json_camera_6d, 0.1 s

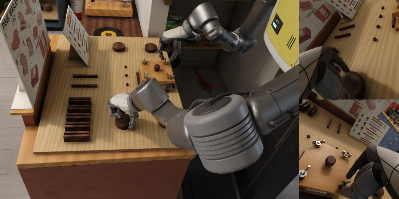R 73 -175 1115, -11 71 69, -98 -21 7, 9, tips 16 32 134, 17 68 135, 7 47 80, -11 43 71. L -93 70 935, -11 72 69, 77 50 -39, 37, tips 12 -11 134, 18 -80 135, 7 -49 67, -11 -46 60. Base. Camera 735, 11 -72 -69
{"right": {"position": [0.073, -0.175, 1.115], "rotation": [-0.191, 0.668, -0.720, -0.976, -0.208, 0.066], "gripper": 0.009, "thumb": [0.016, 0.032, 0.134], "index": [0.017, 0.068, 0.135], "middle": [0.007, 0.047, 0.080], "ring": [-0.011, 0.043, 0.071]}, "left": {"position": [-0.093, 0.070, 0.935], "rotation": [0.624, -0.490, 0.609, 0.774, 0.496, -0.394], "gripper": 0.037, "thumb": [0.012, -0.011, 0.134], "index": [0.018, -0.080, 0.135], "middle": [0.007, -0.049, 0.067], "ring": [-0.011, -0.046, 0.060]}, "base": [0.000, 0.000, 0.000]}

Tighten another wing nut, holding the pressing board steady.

{"right": {"position": [0.073, -0.178, 1.111], "rotation": [-0.014, 0.690, -0.724, -0.994, -0.088, -0.065], "gripper": 0.010, "thumb": [0.016, 0.032, 0.134], "index": [0.016, 0.069, 0.135], "middle": [0.007, 0.047, 0.080], "ring": [-0.011, 0.043, 0.071]}, "left": {"position": [-0.093, 0.073, 0.937], "rotation": [0.616, -0.496, 0.612, 0.780, 0.491, -0.387], "gripper": 0.022, "thumb": [0.013, -0.042, 0.129], "index": [0.020, -0.055, 0.127], "middle": [0.007, -0.048, 0.067], "ring": [-0.011, -0.046, 0.060]}, "base": [0.000, 0.000, 0.000]}
